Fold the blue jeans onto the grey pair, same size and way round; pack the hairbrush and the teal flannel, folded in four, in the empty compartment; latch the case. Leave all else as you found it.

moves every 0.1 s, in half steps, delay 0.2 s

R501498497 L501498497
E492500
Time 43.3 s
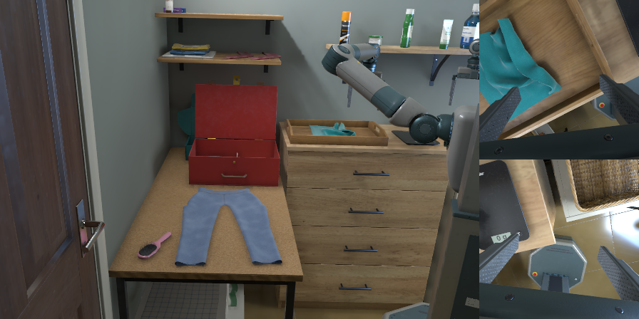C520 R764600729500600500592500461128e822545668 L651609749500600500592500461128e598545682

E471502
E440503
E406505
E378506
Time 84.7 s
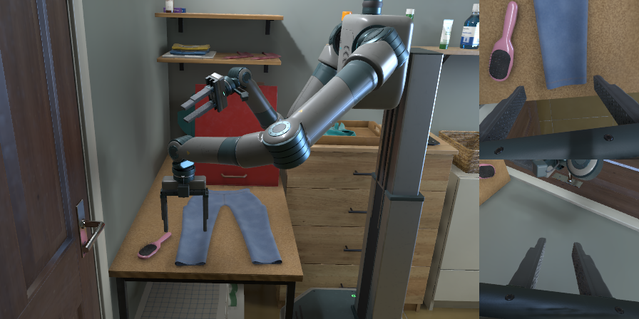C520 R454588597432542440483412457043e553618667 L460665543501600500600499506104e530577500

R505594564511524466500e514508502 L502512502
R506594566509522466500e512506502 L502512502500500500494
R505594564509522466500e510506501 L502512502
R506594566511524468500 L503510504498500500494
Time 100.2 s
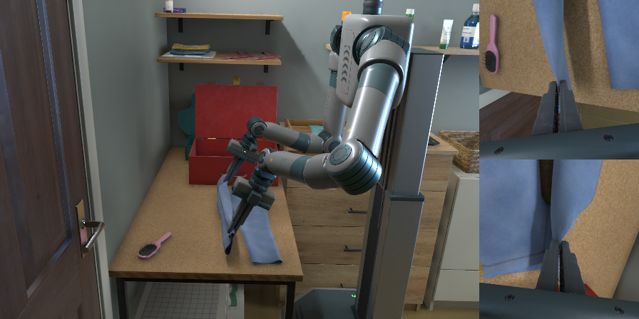C520 R490671656454589498412453494004e603632679 L498667545453588497588547505004e569583476

R550506507498500516500 L559508505498500514500
R547506505498500516500 L557512504498500516500
R545510505498500516500 L555512504498500516500
R541510504500500516500 L551514505498500516500
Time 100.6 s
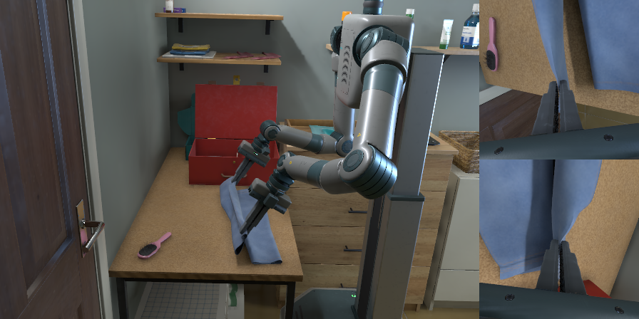C520 R498672657446584497416446495004e617632681 L507668546446584497584554505004e577586475

R537512505500500514500 L545514503498500514500
R529510504500500512500 L535512505500500512500
R519506503 L523508503
R510504503 L512504502
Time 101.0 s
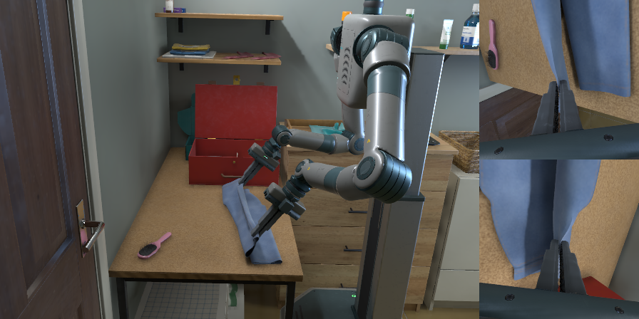C520 R505674657439579496421438495004e629630683 L515670546439579496579561504004e585588475

hold
hold
hold
L504498501
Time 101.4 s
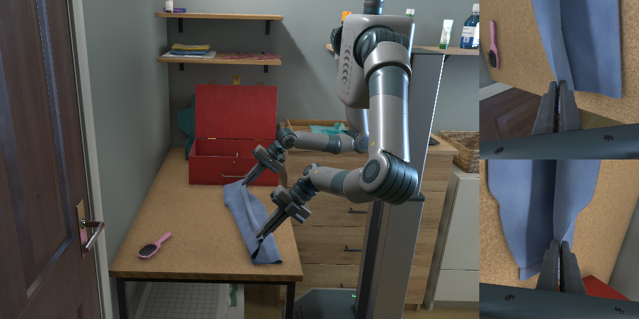C520 R507675657437577496423437495004e630629684 L517672547437578497577563505004e586589475

hold
hold
L502498502498500502500
R502500502500500502500 L504500501
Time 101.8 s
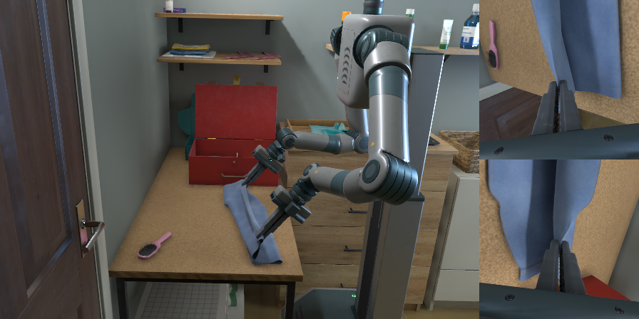C520 R507675657437577496423437495004e631629684 L518672547437578497577563505004e586589475

R506500501499500504500 L507502503
R512504500499500506500 L513506506499500504500
R518506499499500508500 L520510511499500508500
R520512501499500510500 L524514513499500510500
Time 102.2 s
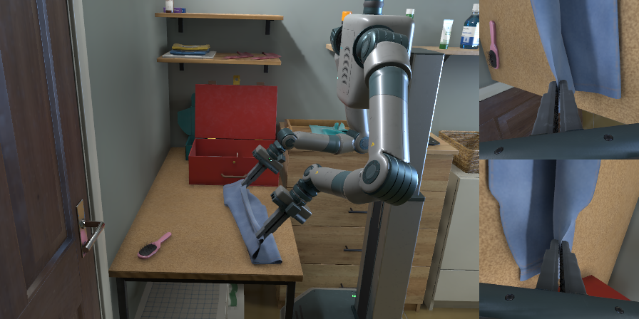C520 R507675657436577496423436495004e632629684 L518672547436577496577564504004e587589475

R522516501499500510500 L526518510500498512500e520518511
R523520503499500510500 L527522506499500510500
R523522503499500508500 L525526504499500508500
R519524503 L523530503499500506500
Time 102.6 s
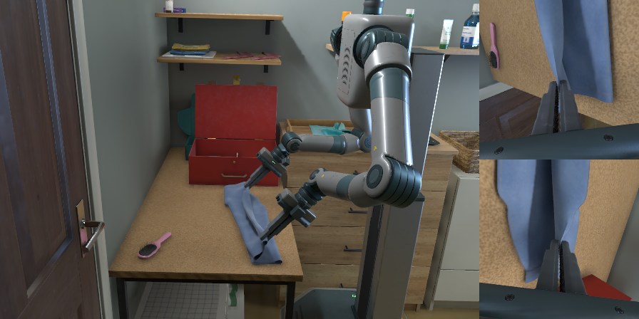C520 R510677657432573496427432495004e638627684 L522675548432573496573568504004e590593477

R517526504501500504500 L519532503
R510526503 L512532502
R508524503e509498491 L510530503
R504518501 L507522503
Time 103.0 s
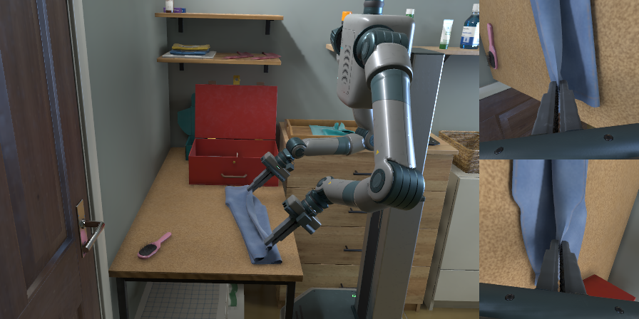C520 R513682657430571496429430495004e642626684 L525680548430571496571570504004e593595479

R504512501 L504514501
L502506502
R502502502
hold
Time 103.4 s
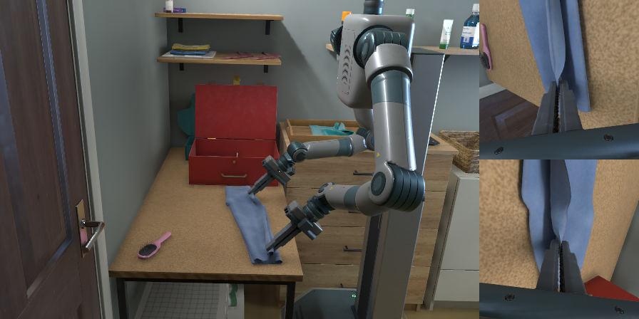C520 R514685657430571496429430495004e642626683 L526684548430571496571570504004e594597480

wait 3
L500498502
hold
hold
R502498500 L500498500
R501498496 L501498496
R503498490 L501498490
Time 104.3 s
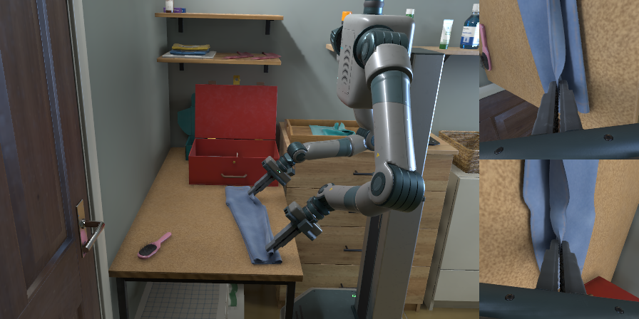C520 R514685657430571496429430495004e642626683 L526685549430571496571570504004e594597480

R502500484 L502498484
R503500479 L503498479
R502498475 L504498475
R504498473 L504498471
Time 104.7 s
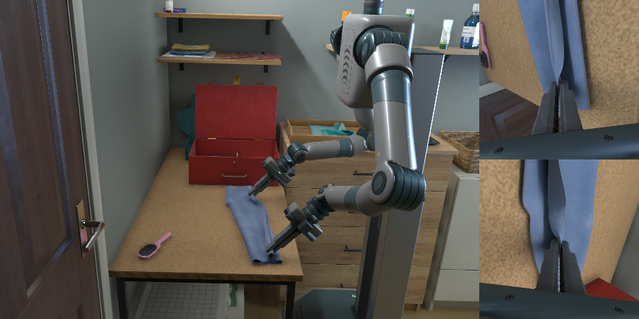C520 R514685655430571496429430495004e642626680 L526685546430571496571570504004e594595479

R504498471 L504498471
R504498475 L504498473
R503498479 L503498477
R504500483498500500500 L504498483
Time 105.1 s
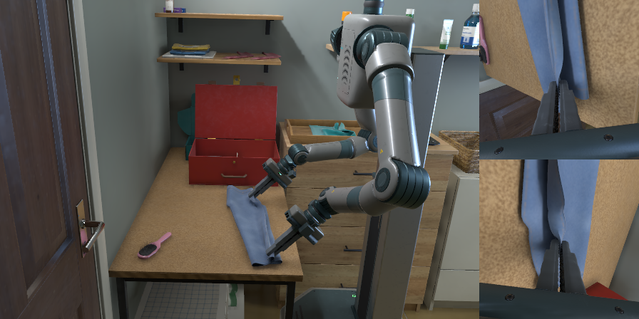C520 R514685650430571496429430495004e642626676 L526685541430571496571570504004e595592476

R503500490 L503498492
L503498495
hold
hold
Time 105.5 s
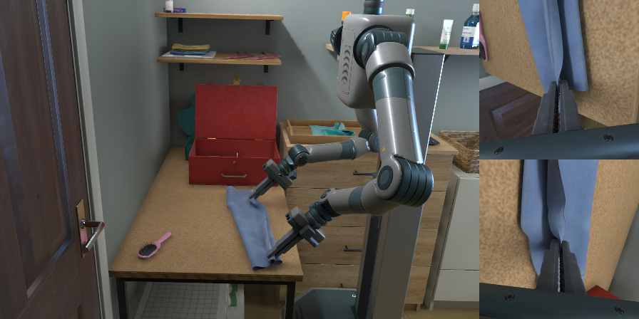C520 R514685647430571496429430495004e642625674 L526685539430571496571570504004e595590475

hold
R501498504 L501498504
R501498506 L501498506
R500498512 L500498512
R501498518 L501498518
R500498526 L500498524
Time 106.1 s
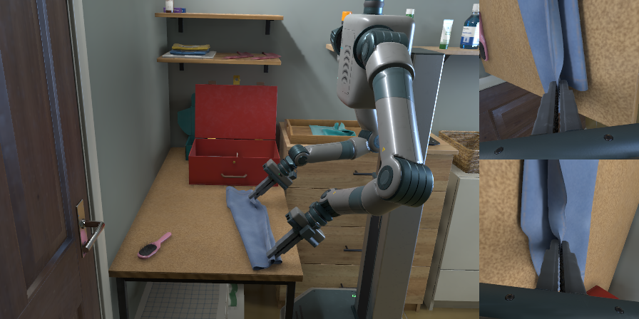C520 R514685648430571496429430495004e642625675 L526685539430571496571570504004e595591475

R500498528 L500498528
R498498531 L500498530
R499498533 L500498528
R498500531 L500498528
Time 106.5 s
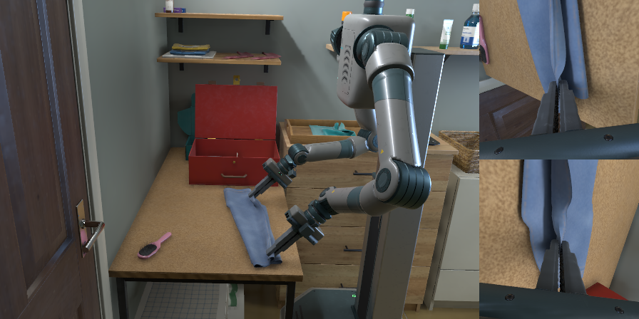C520 R514685652430571496429430495004e642626679 L526685543430571496571570504004e595594477

R500500526 L500498524e490512512
R501498520 L501498518
R500498512 L500498512
R501498508
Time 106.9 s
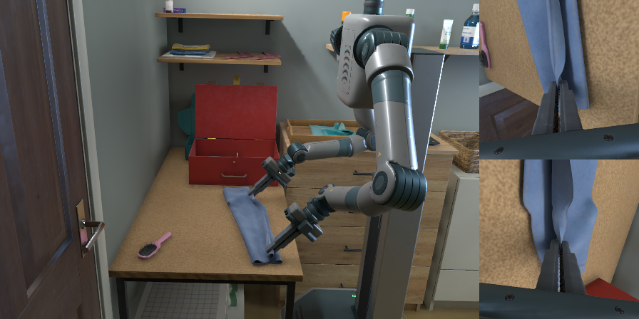C520 R514685657430571496429430495004e642626683 L526685547430571496571570504004e594596480

hold
hold
hold
R502500502500500502509 L502498502500500500509
hold
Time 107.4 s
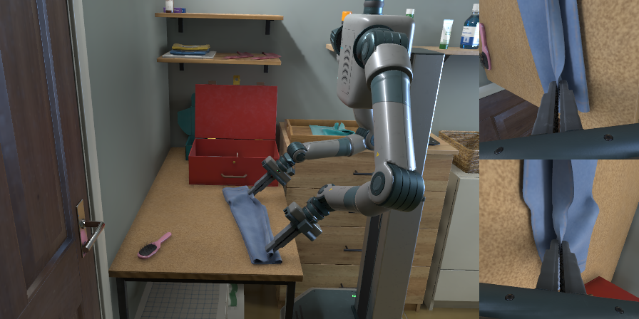C520 R514685657430571496429430495004e642626684 L526685548430571496571570504004e593596480

R502500502500500500510 L502498502500500500510
R502496502500500500507 L502496502500500500507
R502494502500500500507 L505494503500500500507
R504494501 L505492503
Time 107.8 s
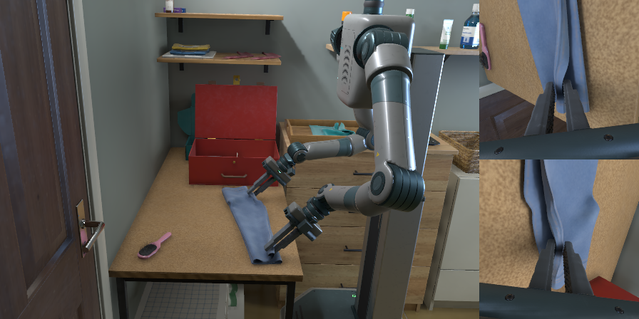C520 R514685657430571496429429495012e642626684 L526685548430571496571570504012e593596480

R508492501500500500509e509498493 L507492503500500500517
R510490503 L508490503
R512488502 L512486502
R519482503 L518478501
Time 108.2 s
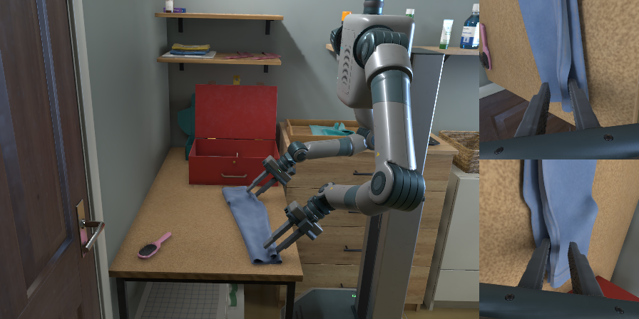C520 R515684657430571496429429495030e643625683 L526684548430571496571570504030e594596479

R525476504 L527472502
R533466503 L535464503
R537458505500500500503 L539458502
R533454503 L533456503498502498500
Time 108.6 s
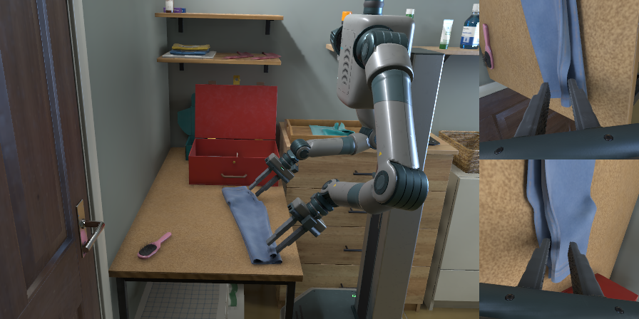C520 R518680658430571496429429495030e647624684 L530680548430571496571570504030e596594478

R523452503500500500511 L523458507497506494505
R510452503 L514464510494514487500
R502450500498500502510 L506466515493522481503
R496448499 L503468520491526477500
